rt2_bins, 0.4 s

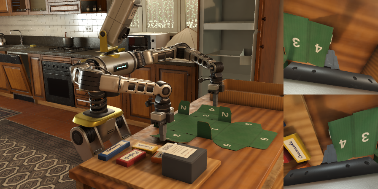R 459 -174 895, 0 -1 -100, 1 100 -1, 0. L 464 385 895, 0 1 -100, 1 100 1, 0. Base. Camera 1086 -1204 1405, -56 79 -26, 82 57 -3

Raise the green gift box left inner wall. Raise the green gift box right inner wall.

0 128 123 114 137 128 128 255 128 133 114 119 128 128 255 128 128 128
